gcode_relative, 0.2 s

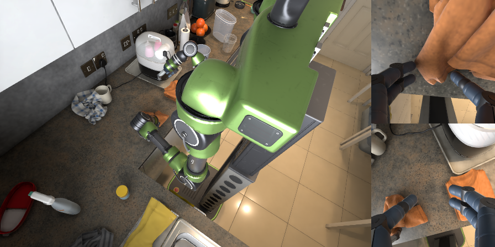R 489 -171 1134, 42 0 -91, -23 -97 -11, 50, tips 0 -34 145, 12 33 147, -12 33 147. L 386 90 932, 0 0 -100, 3 -100 0, 55, tips 0 37 146, 12 -35 146, -12 -35 146. Base. Camera 3 482 1903, 23 -49 -84, -84 -54 9

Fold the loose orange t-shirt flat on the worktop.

T1 G91 G1 X0.0 Y0.0 Z0.0 A0.0 B0.0 C0.0 S50.4
T2 G91 G1 X0.5 Y-0.4 Z-2.5 A0.0 B0.0 C0.0 S55.9
